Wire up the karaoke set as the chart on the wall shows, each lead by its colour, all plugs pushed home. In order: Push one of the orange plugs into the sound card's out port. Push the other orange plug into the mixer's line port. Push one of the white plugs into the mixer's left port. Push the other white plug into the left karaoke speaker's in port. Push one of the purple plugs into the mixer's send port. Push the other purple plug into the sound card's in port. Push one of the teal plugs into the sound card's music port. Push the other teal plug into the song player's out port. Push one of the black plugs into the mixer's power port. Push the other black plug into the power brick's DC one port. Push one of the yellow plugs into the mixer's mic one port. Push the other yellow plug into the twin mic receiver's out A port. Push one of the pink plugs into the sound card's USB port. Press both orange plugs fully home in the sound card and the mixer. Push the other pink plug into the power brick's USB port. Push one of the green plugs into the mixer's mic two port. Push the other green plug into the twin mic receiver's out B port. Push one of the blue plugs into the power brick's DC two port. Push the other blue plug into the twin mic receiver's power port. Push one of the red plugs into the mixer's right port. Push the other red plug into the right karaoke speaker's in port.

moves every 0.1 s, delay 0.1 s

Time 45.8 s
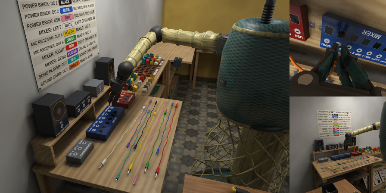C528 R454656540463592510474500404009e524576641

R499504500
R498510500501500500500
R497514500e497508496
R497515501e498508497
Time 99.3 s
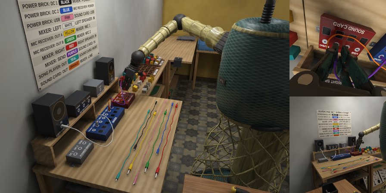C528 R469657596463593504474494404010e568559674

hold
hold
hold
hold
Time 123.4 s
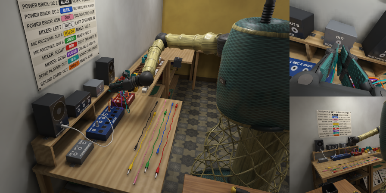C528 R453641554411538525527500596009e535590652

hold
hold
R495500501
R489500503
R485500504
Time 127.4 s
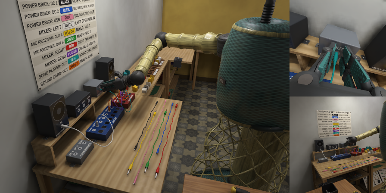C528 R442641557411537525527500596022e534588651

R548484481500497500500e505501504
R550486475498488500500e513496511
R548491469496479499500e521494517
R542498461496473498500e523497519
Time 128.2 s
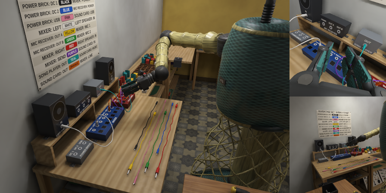C528 R476636531411540477477505597034e544587660

R516516445499466502500
R515517445500467502500
R515518445501467502500
R515518443501469503500
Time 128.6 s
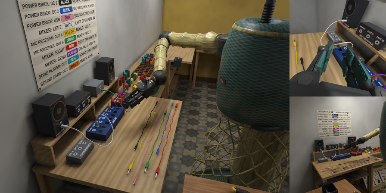C528 R482642511428538442439505579034e541588657

R516520443500471502500
R516526444501474501500
R515532449502478501500
R512537460501486501500
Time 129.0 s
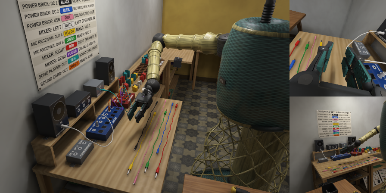C528 R490652484460537416410501543034e528590645

R508538474500493500500
R506535486
R502528494
R501516498
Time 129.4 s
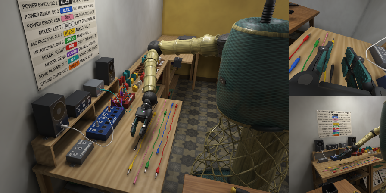C528 R494667471472537412405500530034e522602634

hold
hold
R500500500
R500501500500500500484
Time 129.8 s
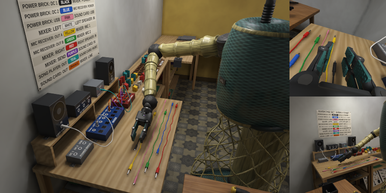C528 R494671471472537412405500530034e522606633

R499505502500499500500
R498509503500498500500
R497513503500497500500
R498516503500497500500
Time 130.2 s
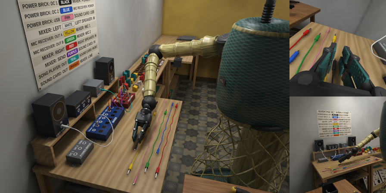C528 R493674472474537411404500528018e523607634

R499515502500498500500
R500513501
R501510499
R500507499
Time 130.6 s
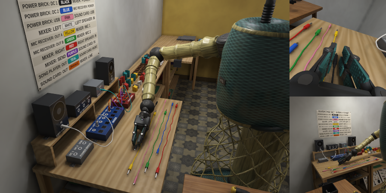C528 R493680472476537410403500526018e525612634

R500504500
R500504500501500500500
hold
hold
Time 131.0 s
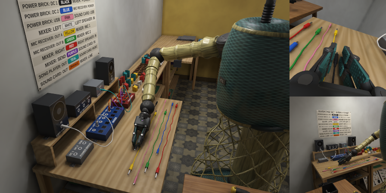C528 R493680472476537410403500526018e526613634

hold
hold
R500503500501500500482
hold
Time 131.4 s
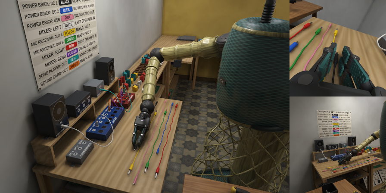C528 R493680472476537410403500526018e526613634

hold
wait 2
R498503501
hold
hold
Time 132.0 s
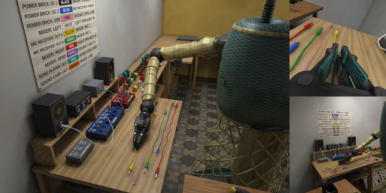C528 R493680472477537410403501525009e525613634

R497491501501500501500
R496477502501499503500
R493463502501494508500
R489456503501489513500
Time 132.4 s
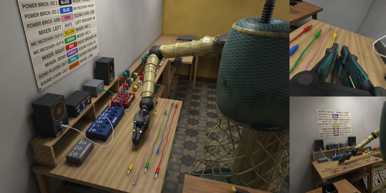C528 R492676473477537410403499525009e524609634

R484460505504485515500
R480467506507483517500
R478474505509483517500
R479480505511484516500e485446487
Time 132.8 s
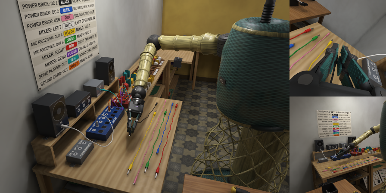C528 R485658475488539408404473501009e520590635

R479484506514484515500e485447482
R477487508517483516500e484440475
R475489508521482517500e484435469
R474491508524483517500e485429461
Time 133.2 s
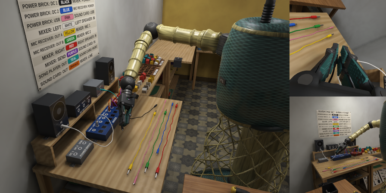C528 R475651478498555416416454471009e514568628

R475494508526485516500e486426450
R475495508527485516500
R476496509528486516500
R476497509529487516500
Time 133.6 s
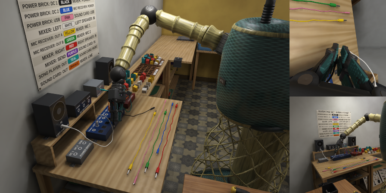C528 R465649481499580441439452437009e509540610

R476497509530488516500e501436422
R476497508530489516500e502452426
R477499508529491515500e505460424
R477501508529491515500e509464416
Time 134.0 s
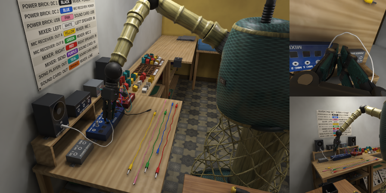C528 R455648485485596477461472412009e509516581

R477503507527492515500e511472412
R476509507521495512500e509486423
R477516507514497508500e502502445
R482520506
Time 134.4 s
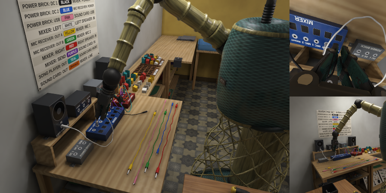C528 R446649488469595505472496404009e513505549

R488519504
R496511501
hold
R501500499
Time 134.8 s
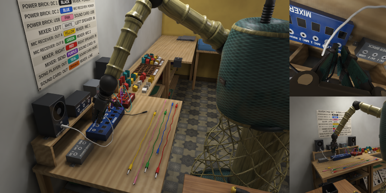C528 R440656489466594509474500404009e511510542

hold
hold
hold
hold
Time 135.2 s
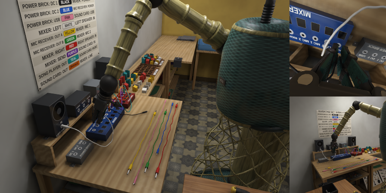C528 R440657489466594509474500404009e511510541

R500504499
R499510499501500500500
R498515499
R499517499
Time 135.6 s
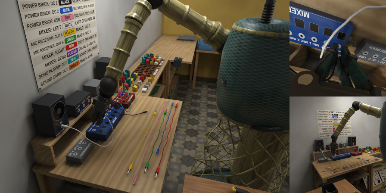C528 R440659489466594510474500404009e510511540

R500515499500499501500e496510493
R500512500
R500509500
R500507500
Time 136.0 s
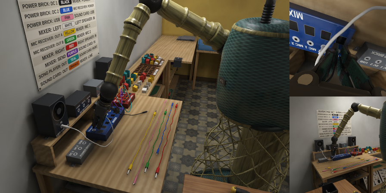C528 R440666489465593510474500403009e509515537

R500506500
R500505499
R500506499
R500507500
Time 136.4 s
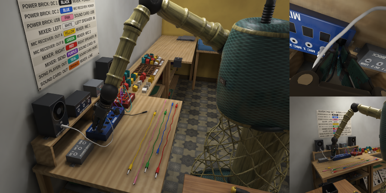C528 R440667489465593510474501403009e508517535

R500508500
R500509500
R500511500
R500511500
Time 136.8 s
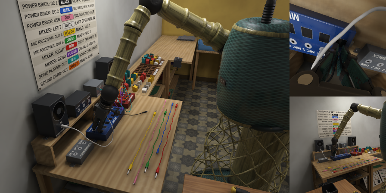C528 R440669489464593510474500403009e508517534

hold
R500508500
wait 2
R500503499
R500499499
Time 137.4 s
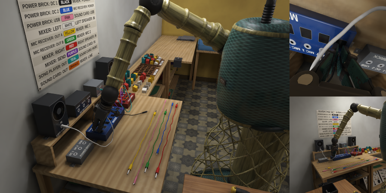C528 R440669489464593510474500403009e508518533

R500498499
hold
hold
hold
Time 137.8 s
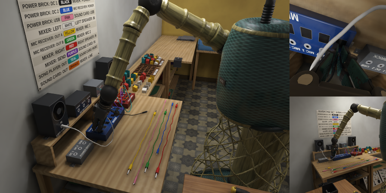C528 R440669489465593510474500403009e508518535

R501499499500500500511
hold
hold
hold
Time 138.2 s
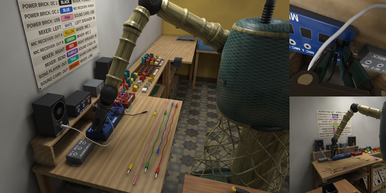C528 R440669489466593510474501403021e508518535

hold
hold
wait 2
R505487499500500500513e504490506
R511473498e509478508
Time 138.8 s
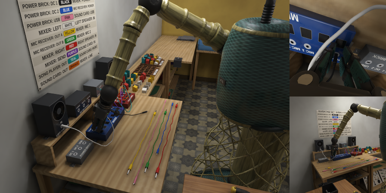C528 R440669489465593510474501403021e508518535

R519459497e516467509
R528455497502499499500e521462510
R537457503509493494500e520466514
R542466512515488488500e514475517
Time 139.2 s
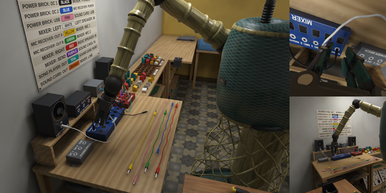C528 R446656488465593510474501403034e514505538

R544479522519486483500e505489520
R543491529520486478500e497502520
R539500534519487474500e490512520
R534504537517488472500e486519519
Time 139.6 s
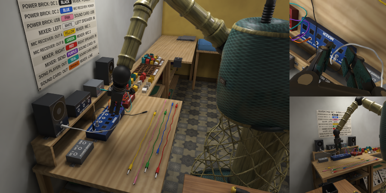C528 R466643497482594529498529404034e518498546

R530505538515489469500e483525521
R528506540512491467500e481529522
R524506540509492466500e481532523
R522507540507494466500e482534523
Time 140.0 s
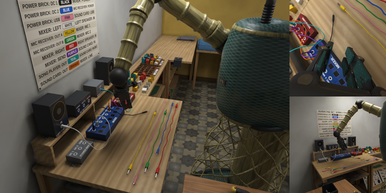C528 R478645511510588547525543414034e512507555

R523508541505496466500e482538525
R523509542503497466500e484537526
R524511542501499467500e486538527
R526514541500500469500e488539527
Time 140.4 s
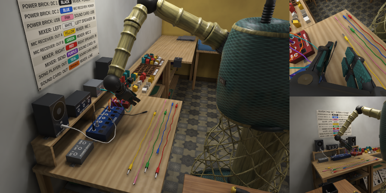C528 R488648531548567557554528421034e504521566

R526519539499501472500e489541525
R524525536499502475500e490541522
R519532528500502484500e491538513
R514536519500501493500e493531507
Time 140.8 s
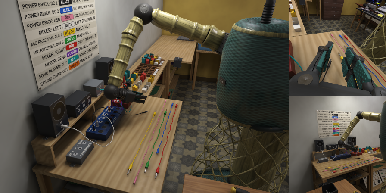C528 R498656548572542556560504420034e500537577

R509533510e494526501
R505526505e495521498
R502515502
R500505500
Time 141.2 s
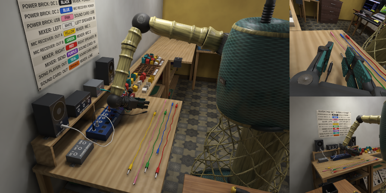C528 R502668553575537555559500419034e497549578

hold
R500499499500500500500
hold
R500500500
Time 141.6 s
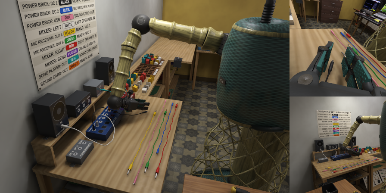C528 R502671553575538555559500419034e497550578

hold
hold
hold
R498505500500499500485
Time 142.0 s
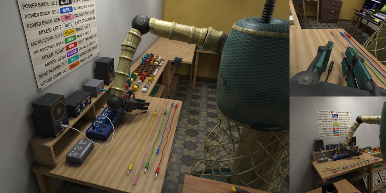C528 R502671553575538555559500419034e497550578

R497510501
R497514501501498500500
R497515501
R498514500500499500500
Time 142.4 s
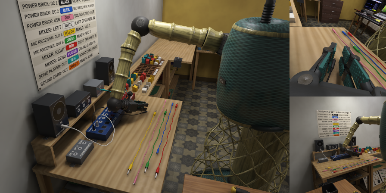C528 R501675554574537556561500420019e496553576

R500513500
R500510500e499509501
R500506500
R500503500
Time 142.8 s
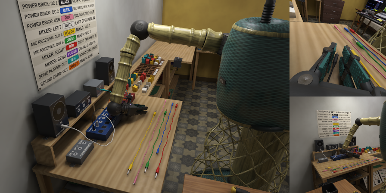C528 R501680554573537557561500421019e495558575

hold
hold
R501502500500500500491
R501502500500500501491
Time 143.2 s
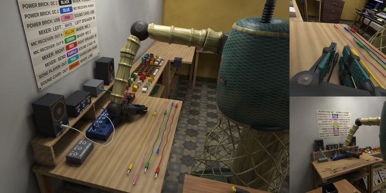C528 R500681554573537557561500421019e495558575

R500502500500500501493
R500502500499500500495
R500502500499500500495
R500502500500500501495
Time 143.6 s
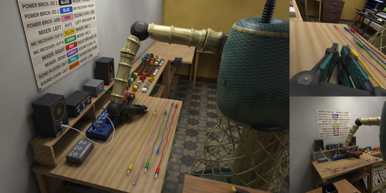C528 R501681554573537557561500421010e495558575

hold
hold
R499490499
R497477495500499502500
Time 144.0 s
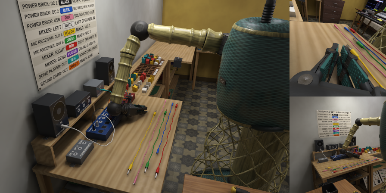C528 R501681554573537557561500421010e495558575

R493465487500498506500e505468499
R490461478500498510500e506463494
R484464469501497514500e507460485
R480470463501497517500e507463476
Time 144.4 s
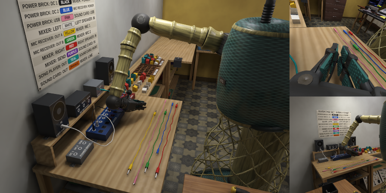C528 R498668549568544559563505422011e497546574

R478475457501497519500e507466472
R477478454500498521500e508468469
R476482453499499522500e508472468
R475485451498500522500e509475468
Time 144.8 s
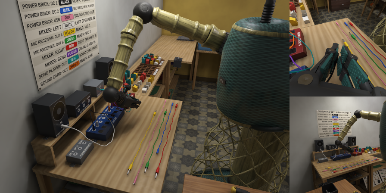C528 R489657531552560561562524425010e500531562

R474488449498501523500e509478467
R474490448497502523500e509482466
R474492447496503523500e509484466
R473493446495504523500e509487465
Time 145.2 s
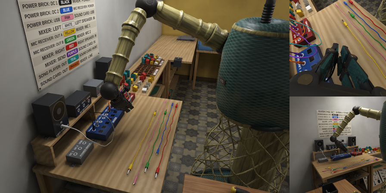C528 R478651509530575559550540423010e504522547

R473495446494505523500e510489466
R472497446492506523500e510492467
R471498446491507523500e509495468
R471499447490508522500e509497468
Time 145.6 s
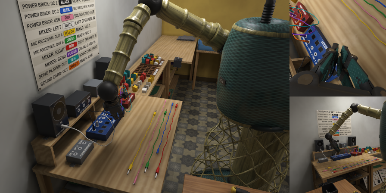C528 R469649488510585552532547418010e509517532

R470500447489509521500e508500469
R468501447488509520500e508503470
R466501449487510520500e507505471
R465502452485512520500e507506472
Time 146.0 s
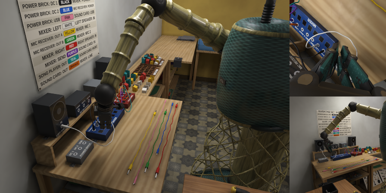C528 R455648462486592537504538408010e512518518

R461502459484513520500e506507477
R460504468485512518500e503511480
R461511482489509513500e497519486
R466519495494505507500
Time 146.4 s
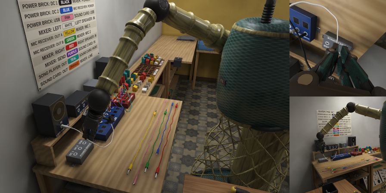C528 R439649443466592522479515403010e514522507

R475522503497501503500
R485519506
R494511504
R499504502
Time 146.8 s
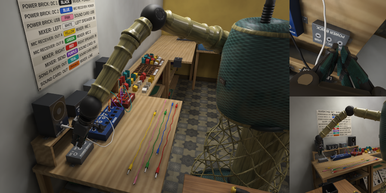C528 R428656442462591518474508404010e511531506

hold
hold
hold
hold
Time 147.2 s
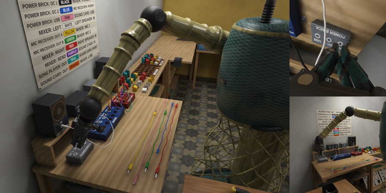C528 R428658443461591518474508404010e511532505

hold
R500500501
hold
hold
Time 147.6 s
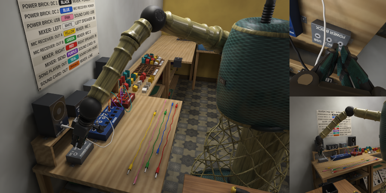C528 R428658443462591518474508404010e511532505

hold
R500504499499500501500
R500510499497500502500
R500515499496500502500
R500516500497500502500e497507501
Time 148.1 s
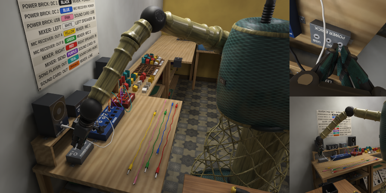C528 R427660443460590516474506404010e511533505

R500514500
R500512500
R501510500
R501508500
